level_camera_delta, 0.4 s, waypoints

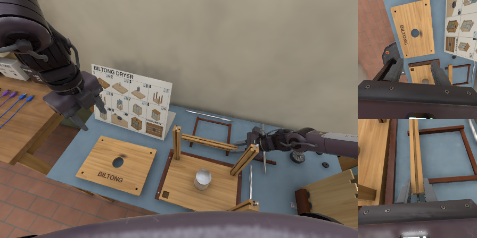R 257 693 331, -68 71 18, 26 0 97, 24. L -244 370 271, 0 100 -1, 51 1 86, 59. Base. Head -4 54. Camera 742, 0 81 58, 100 0 0

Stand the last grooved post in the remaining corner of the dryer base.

R461364510468532502476 L500500500 B500500500
